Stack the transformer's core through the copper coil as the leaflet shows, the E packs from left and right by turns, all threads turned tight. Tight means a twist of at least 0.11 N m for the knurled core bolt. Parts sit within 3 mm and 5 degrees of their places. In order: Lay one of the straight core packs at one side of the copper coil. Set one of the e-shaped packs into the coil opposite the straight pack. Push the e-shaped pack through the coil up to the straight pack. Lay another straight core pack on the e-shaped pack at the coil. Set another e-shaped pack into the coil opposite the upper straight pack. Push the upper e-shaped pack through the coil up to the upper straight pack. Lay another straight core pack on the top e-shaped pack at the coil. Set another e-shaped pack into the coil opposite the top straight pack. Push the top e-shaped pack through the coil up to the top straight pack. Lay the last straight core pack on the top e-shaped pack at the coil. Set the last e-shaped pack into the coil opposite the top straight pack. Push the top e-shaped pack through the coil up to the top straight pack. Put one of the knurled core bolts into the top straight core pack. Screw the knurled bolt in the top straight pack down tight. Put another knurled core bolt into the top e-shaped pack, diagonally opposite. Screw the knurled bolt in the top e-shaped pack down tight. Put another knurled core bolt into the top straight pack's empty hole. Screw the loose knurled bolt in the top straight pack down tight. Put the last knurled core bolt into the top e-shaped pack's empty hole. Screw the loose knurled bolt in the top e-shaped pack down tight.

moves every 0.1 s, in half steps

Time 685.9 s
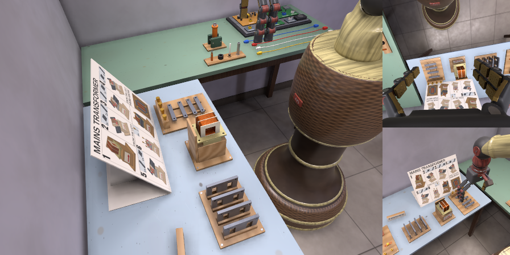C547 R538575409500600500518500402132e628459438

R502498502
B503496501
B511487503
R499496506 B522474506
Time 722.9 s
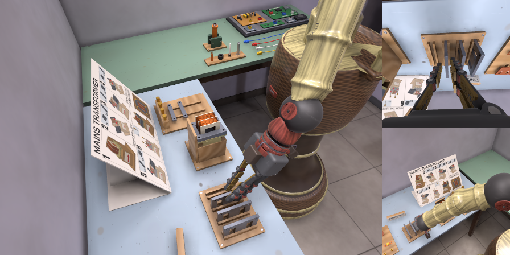C547 R522649331455588485531500405018e587509402

hold
hold
hold
hold
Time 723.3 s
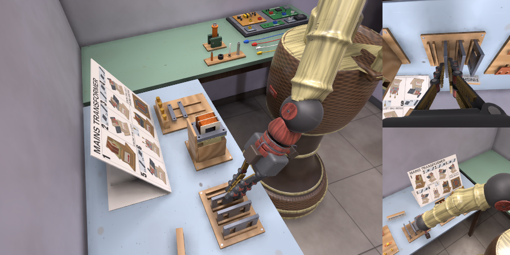C547 R522649331455588485531500405008e587509402

hold
hold
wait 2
R502486502
R502476502
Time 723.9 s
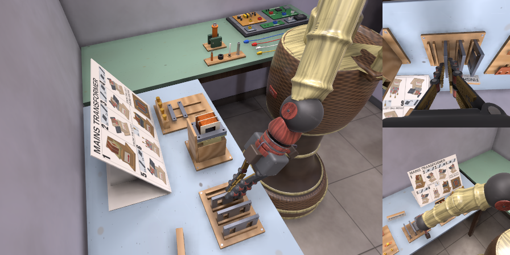C547 R522649331455588485531500405008e587508402

R502462502
R501454504
R499442508506498503500
R492426509511498504500
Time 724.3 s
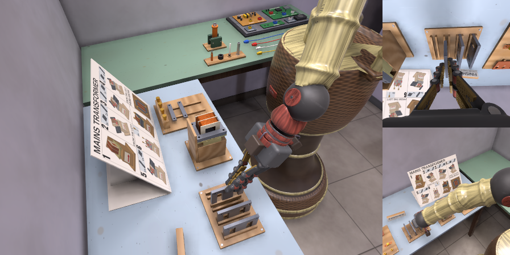C547 R521639332454588487532502405007e589503405

R488404512518498501500
R482384519521498496500
R478380532523498486500
R477390549519498475500
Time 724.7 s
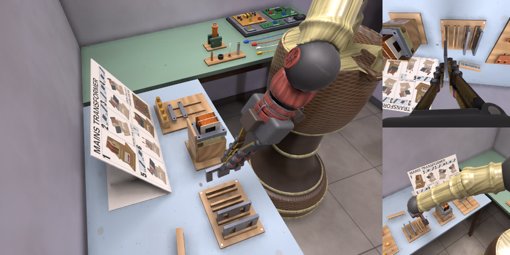C547 R517618337459591499534514407008e589490408

R475410569513498462500
R474426587507496450500
R474448605496496442500
R477464616485498438500
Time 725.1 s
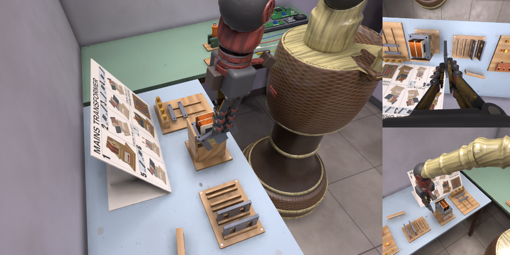C547 R512605354494600499540502408008e582482418

R478476620470498440500
R480480616460500444500
R481488612450504450500
R482496610445508457500
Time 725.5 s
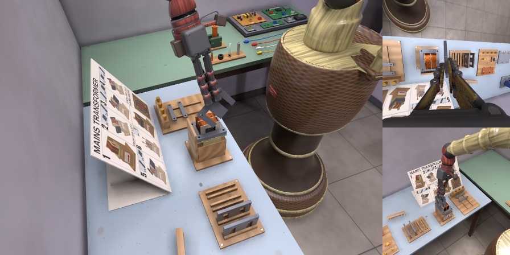C547 R508602377531590470532460414008e569481433

R482506607441514467500
R483510603440520475500
R486514599438526482500
R488514595439530487500
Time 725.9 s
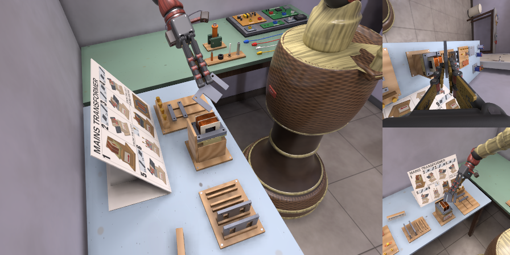C547 R504605397536562430510423437008e557488451

R493518590440536493500
R493520582443540498500
R496530566447542502500
R497542548453540503500
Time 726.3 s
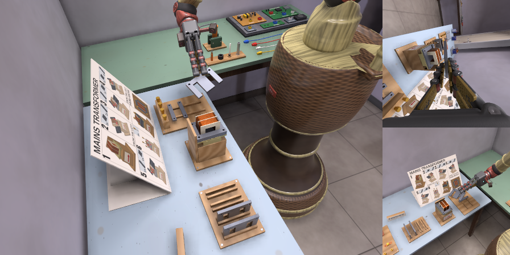C547 R502610413512528405496404471008e550500469

R498564524458538505500
R495580505464534506500
R497592485472530507500
R497588475480524509500
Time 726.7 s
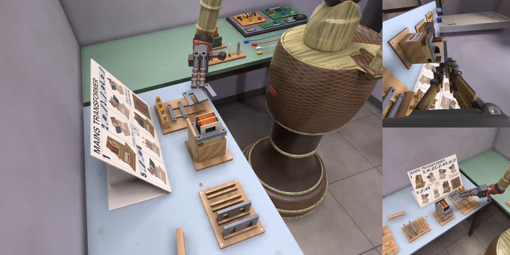C547 R501627414488505401497400496008e541521476

R501568474488516508500
R503542482493510505500
R504518489
hold
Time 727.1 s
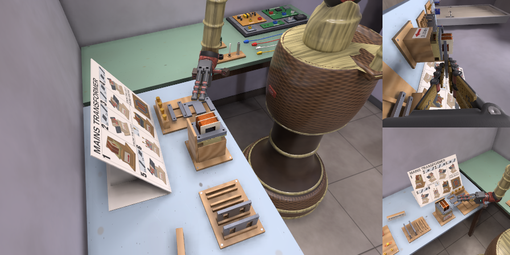C547 R501635411482500402500400500008e536533475

hold
R502496500500500500500
R502496498
R508500489498500502500
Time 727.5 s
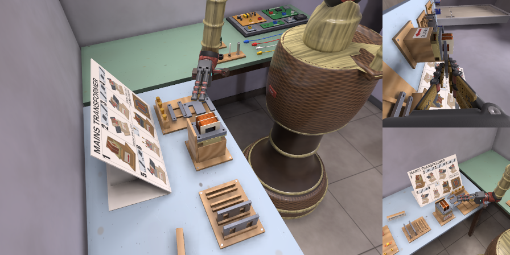C547 R501635411482500402500400500008e536533475

R514502478
R515504476
R510502479
R503500482
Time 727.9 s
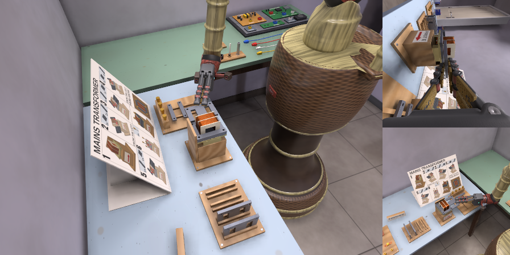C547 R503637406482499402500400501008e536534472

R499500482
R499498484
R505496483
R508494479
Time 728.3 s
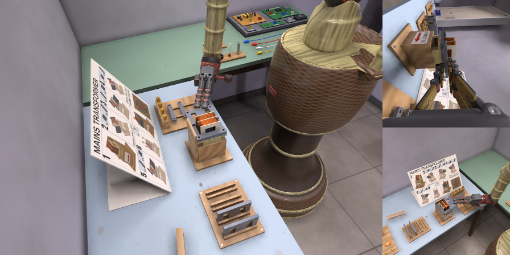C547 R503637403482500402500400500008e535535469

R511496476
R513498474
R513498474498500502500
R510500479
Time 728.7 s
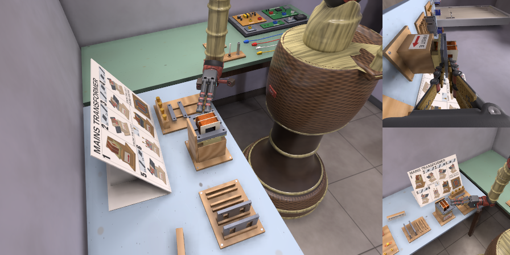C547 R505637397482499402501400501008e536535465

R509500485498500500500
R505500495498500500500
Re511506496
hold
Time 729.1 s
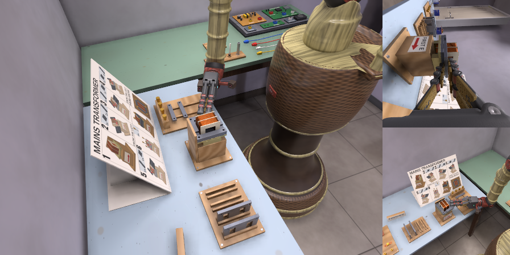C547 R506638396482498402500400502008e536536463

hold
R502498500500500500510
R502498500500500500507
hold
hold
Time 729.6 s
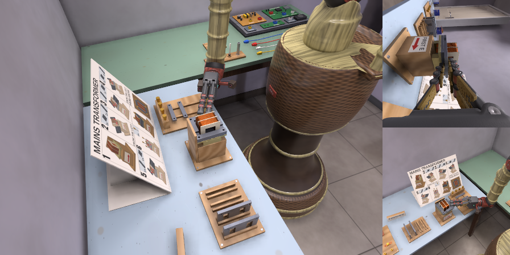C547 R506638396482498402500400502012e536536463

hold
hold
R501496504
R495496515
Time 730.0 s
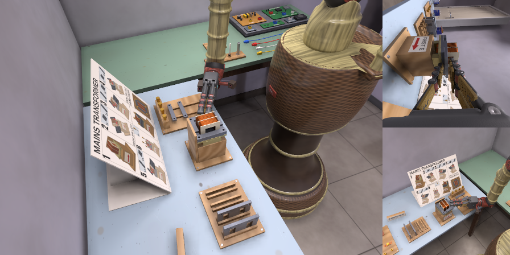C547 R506638396482498402500400502015e536536463

R489496526
R484496530
R483494523
R486486512
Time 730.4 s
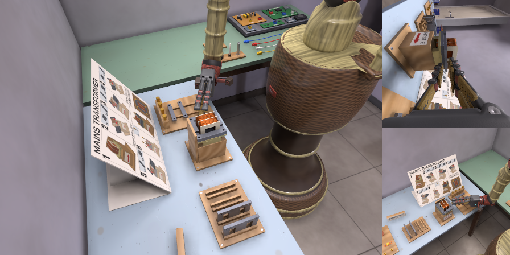C547 R502638401482498402500400502015e536536467

R490478498
R501482482
R509490473
R511496472
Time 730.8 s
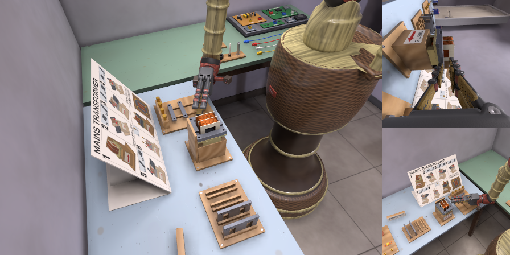C547 R502635398482498402500400502015e536534465

R511496476
R508498481
R506498487
R505498493
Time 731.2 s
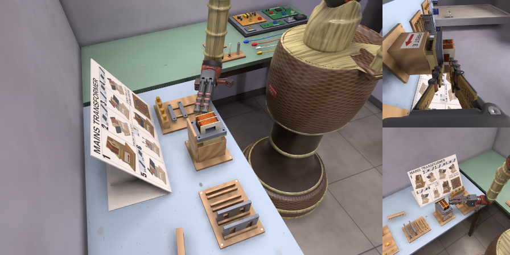C547 R503635395481498402500400502014e536533462

R505496495
hold
hold
R504494511
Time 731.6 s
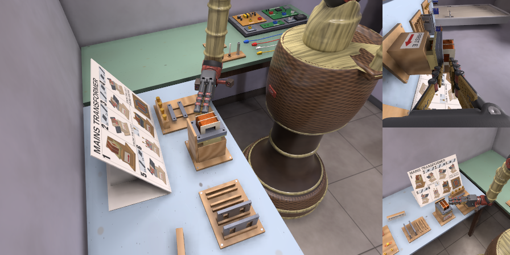C547 R503635395481498402500400502015e537533462

R504490523502498502510
R500492524505492505500
R494498519508486510500
R487506518517474517500
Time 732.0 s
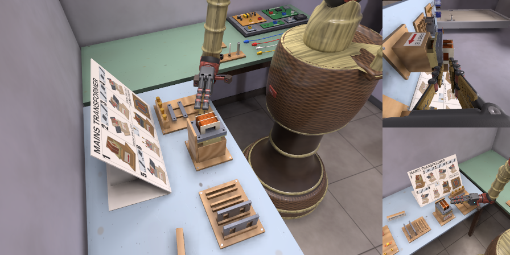C547 R503634398486501401503400499015e537532465

R482510521528464524500
R480508523535456529500
R481508523539454534500
R482508521542454536500
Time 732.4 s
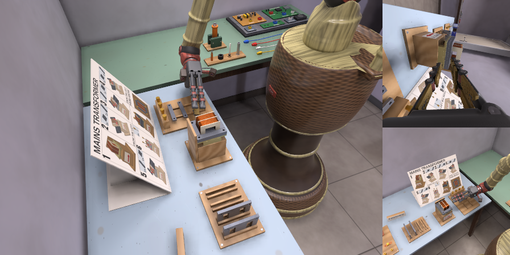C547 R499637403512522403525405481025e536527466

R484506519544456535500
R485506517544458535500
R487506516544456535500
R487506516542456534500
